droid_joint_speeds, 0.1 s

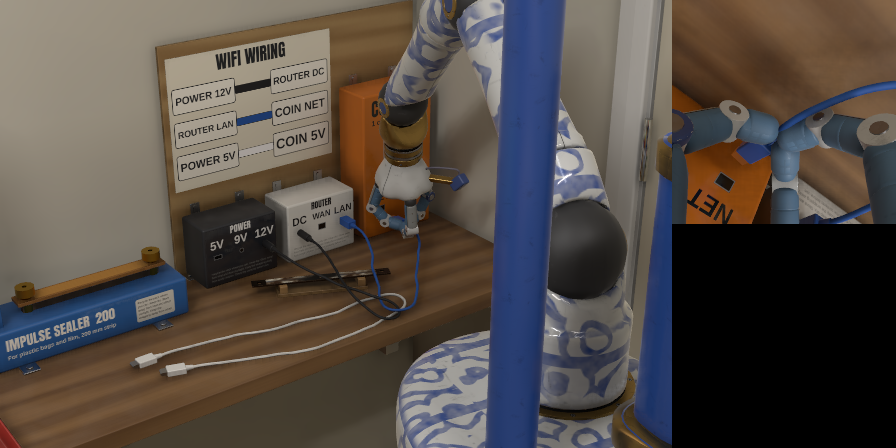R joints 7 43 1 92 -14 31 -103, 625 -88 36, 23 -14 -96, -28 94 -20, 1, tips 0 -13 132, 3 3 131, -8 5 130. Torso joints 501. Base. Camera -832 681 790, 83 -37 -41, -41 -91 -2

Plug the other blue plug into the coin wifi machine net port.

[0.00, 0.01, 0.00, -0.01, 0.00, 0.01, 0.00, 1.00, 0.000, -0.008, 0.011, 0.020, 0.001, 0.021, -0.020, 0.011, 0.011, 0.000, 0.000, 0.000, 0.00]
